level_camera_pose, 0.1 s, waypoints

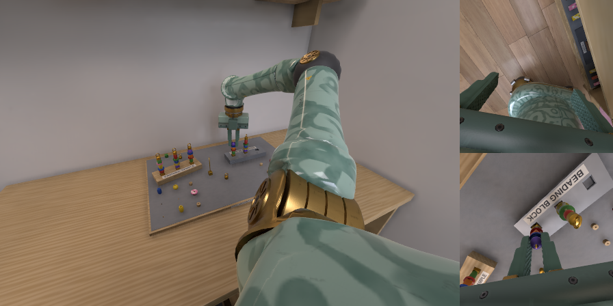R 15 341 631, 0 100 0, 100 0 -10, 16. L -301 703 -154, 0 100 0, 28 0 96, 110. Base. Head -74 32. Camera 1285, 0 53 85, 100 0 0
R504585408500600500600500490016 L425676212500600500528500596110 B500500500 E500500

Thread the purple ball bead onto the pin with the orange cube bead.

R504585408500600500600500490030 L425676211 E501500
